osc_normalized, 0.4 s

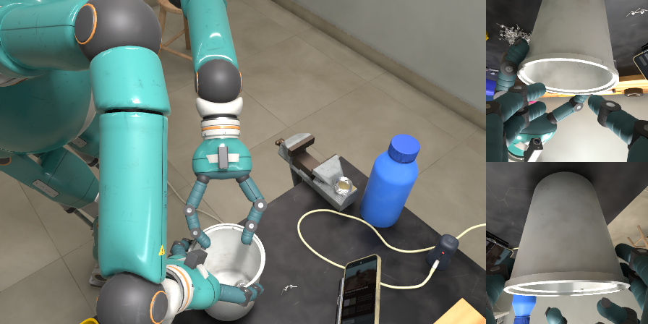R 470 -470 114, 29 61 -74, -91 43 0, 106, tips 0 -63 146, 12 59 146, -12 61 146. L 474 -439 165, 14 -76 -63, 98 21 -4, 46, tips 0 32 145, 12 -31 147, -12 -31 147. Camera 542 -796 738, -8 66 -75, 99 12 0

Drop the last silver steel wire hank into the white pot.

[0.000, 0.000, 0.000, 0.000, 0.000, 0.000, -0.65, 0.000, 0.000, 0.000, 0.000, 0.000, 0.000, 0.000, 0.000, 0.000, -0.007, 0.012, 0.044, 0.000, 0.000, 0.000, 0.25, 0.000, 0.000, 0.000, 0.000, 0.000, 0.000, 0.000, 0.000, 0.000]
